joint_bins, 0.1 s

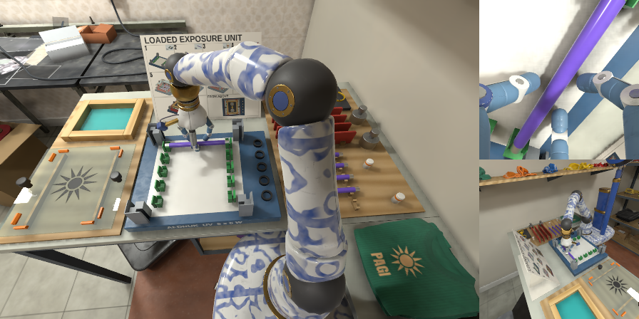R joints -5 30 35 87 -18 68 43, 491 245 61, 0 1 -100, 100 -2 0, 41, tips 0 -30 146, 24 14 146, -24 14 146. Torso joints 364. Base. Head -5 53. Camera 14 145 580, 60 -5 -80, -9 -100 0

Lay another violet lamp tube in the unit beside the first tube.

128 128 128 128 128 128 128 85 128 128 128 127 127 128 130 127 128 128 128 128 128 128 128
